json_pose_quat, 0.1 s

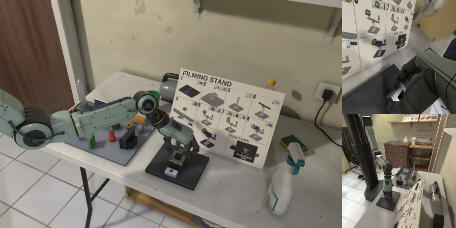R 613 -426 67, 0 0 -100, 39 -92 0, 41, tips 19 22 148, 30 73 149, 7 91 151, -13 51 67. Camera -86 -783 862, 68 39 -62, 51 -86 2
{"arm": {"position": [0.613, -0.426, 0.067], "rotation": [0.000, -0.980, -0.200, 0.000], "gripper": 0.041, "thumb": [0.019, 0.022, 0.148], "index": [0.030, 0.073, 0.149], "middle": [0.007, 0.091, 0.151], "ring": [-0.013, 0.051, 0.067]}}

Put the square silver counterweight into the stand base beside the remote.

{"arm": {"position": [0.613, -0.425, 0.058], "gripper": 0.026, "thumb": [0.018, 0.046, 0.143], "index": [0.030, 0.072, 0.149], "middle": [0.008, 0.071, 0.144]}}
